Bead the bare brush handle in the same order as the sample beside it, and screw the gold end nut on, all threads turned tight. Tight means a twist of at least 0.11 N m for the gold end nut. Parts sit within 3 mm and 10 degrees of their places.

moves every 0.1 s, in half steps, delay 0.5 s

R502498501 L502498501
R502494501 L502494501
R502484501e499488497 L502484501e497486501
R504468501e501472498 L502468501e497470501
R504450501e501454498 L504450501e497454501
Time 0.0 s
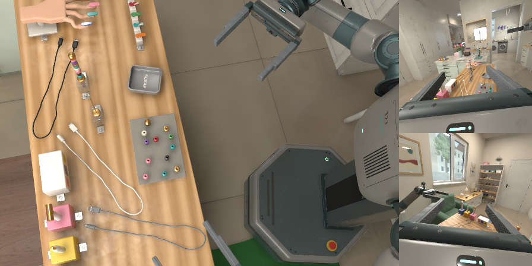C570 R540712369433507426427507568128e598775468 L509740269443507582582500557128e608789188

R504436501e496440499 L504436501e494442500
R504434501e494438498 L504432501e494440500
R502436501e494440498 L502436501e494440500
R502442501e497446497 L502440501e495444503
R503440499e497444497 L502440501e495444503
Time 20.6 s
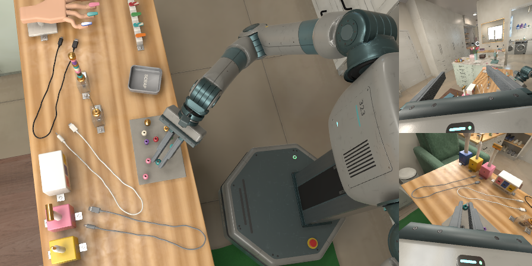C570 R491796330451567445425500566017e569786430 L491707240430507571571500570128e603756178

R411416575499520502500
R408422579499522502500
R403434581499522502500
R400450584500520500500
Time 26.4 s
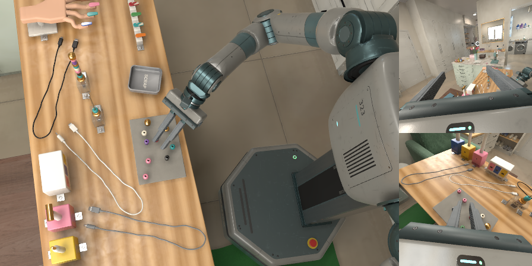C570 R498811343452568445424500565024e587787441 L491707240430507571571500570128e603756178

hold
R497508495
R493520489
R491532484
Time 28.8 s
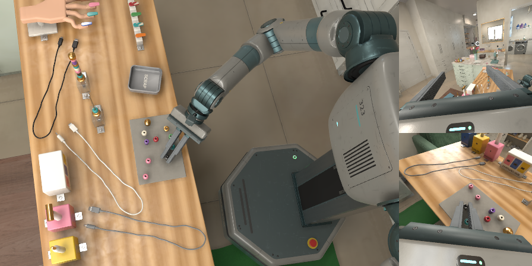C570 R500821337454569444422500563014e588790436 L491707240430507571571500570128e603756178

R413388551500520500500
R407396555500518500500
R402402558500518500500
R400404559500518500500
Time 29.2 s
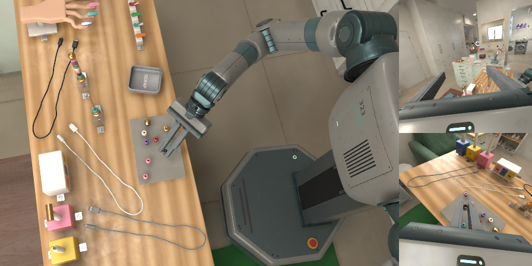C570 R497804339450569447427500568014e580788435 L491707240430507571571500570128e603756178

R397404560499518502500
R397408562499518502500
R391420565499518502500
R386436567500518500500
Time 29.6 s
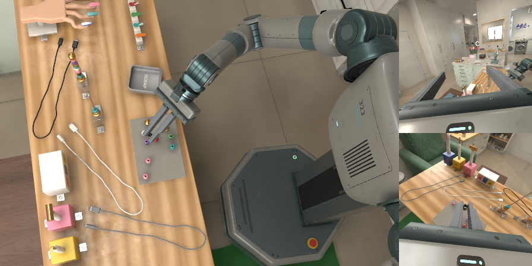C570 R483786347446569452434500575014e566781435 L491707240430507571571500570128e603756178

R386456567499518502500
R392476563499516502500
R415492551499512502500
R441500537
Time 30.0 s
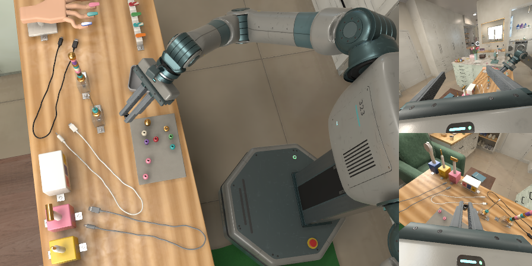C570 R467771357441569458442500581014e554772435 L491707240430507571571500570128e603756178

R468500521501504503500
hold
R497500503502502501500
hold
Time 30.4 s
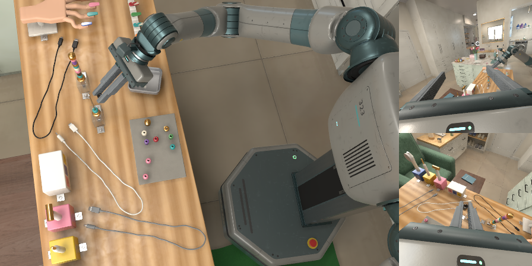C570 R447764368437569463450501587014e547765434 L491707240430507571571500570128e603756178

hold
hold
R503508503
R503520503
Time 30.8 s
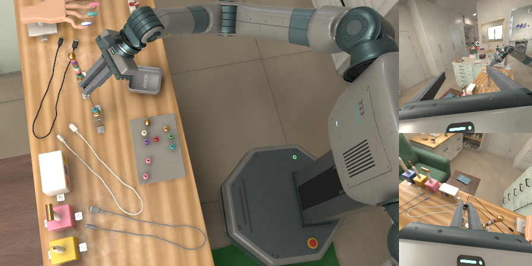C570 R443765371436568465451500587014e545764434 L491707241430507571571500570128e603756178

R503532505
R503538505
R503536503
R503534503
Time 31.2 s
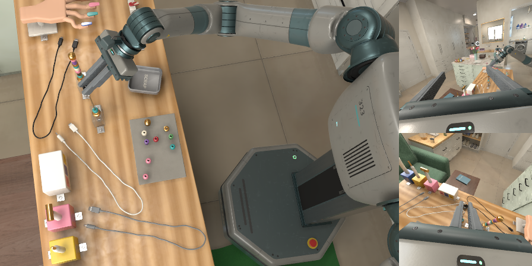C570 R442765371436569465452499588014e545764434 L491707240430507571571500570128e603756178

R504530501
R502532501
R502538501
R502552501
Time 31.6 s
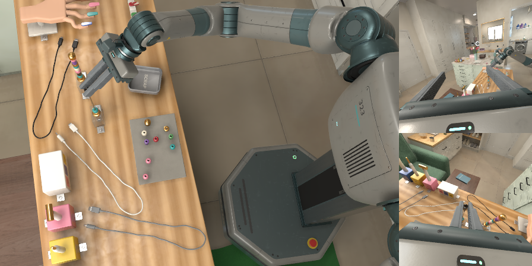C570 R443771371436569465452499588014e548767434 L491707240430507571571500570128e603756178

R504572501
R502588501
R501596503
R502590501
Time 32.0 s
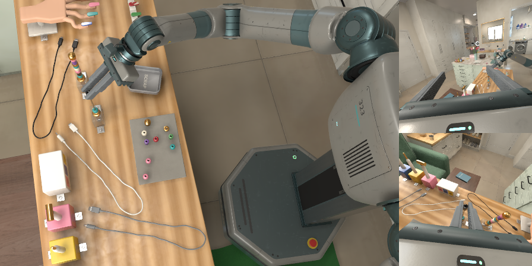C570 R443776371436569465452499588014e550769434 L491707240430507571571500570128e603756178

R504574501
R504556501
R503542503
R501530503498500499510
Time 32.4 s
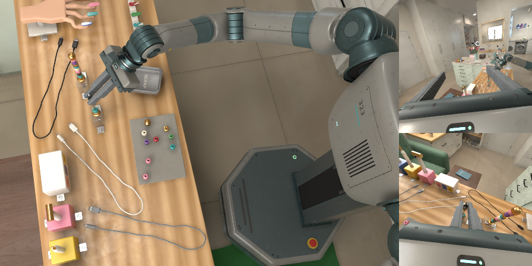C570 R443791371436569465452500588014e555774434 L491707241430507571571500570128e603756178

R502520501
hold
hold
hold
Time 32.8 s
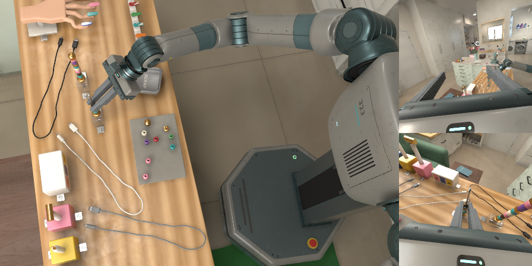C570 R443801371436569465452499588014e558777433 L491707240430507571571500570128e603756178

hold
R512492508
R525488513e516504510
R546482520
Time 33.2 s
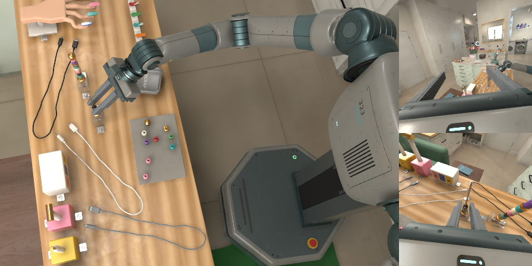C570 R443803371436569465452500588024e559778432 L491707240430507571571500570128e603756178

R564480517500500500503
R568482506500496500500
R563488483499492502500
R560498453499486502500
R564504423499482502500
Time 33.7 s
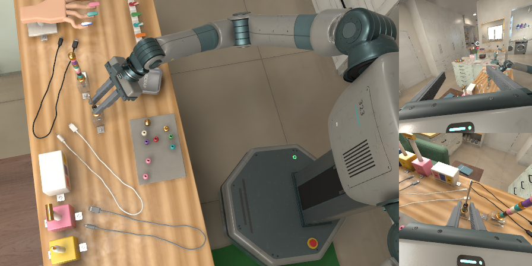C570 R446801372436569465452500588024e561778434 L491707240430507571571500570128e603756178

R573508398497480501500
R579510385497478501500
R583514380497474501500
R584520378497472503500
